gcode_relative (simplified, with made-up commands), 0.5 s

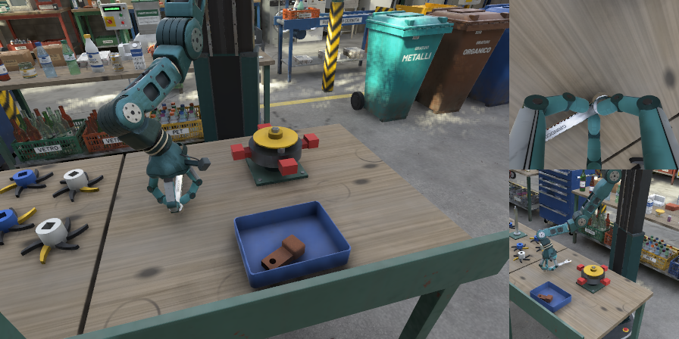R 486 -43 29, 17 4 -99, 69 -72 8, 15, tips 0 -17 135, 12 7 132, -14 8 135. Base. Camera 977 187 478, -82 -7 -57, -7 100 -3

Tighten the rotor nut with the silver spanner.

G91 G1 X31.5 Y99.6 Z70.0 A-1.8 B-0.8 C0.1 S0.3
M100 (thumb) 0.0 5.0 -2.7
M100 (index) -5.2 -3.1 -4.6
M100 (middle) 6.0 -4.0 -5.8
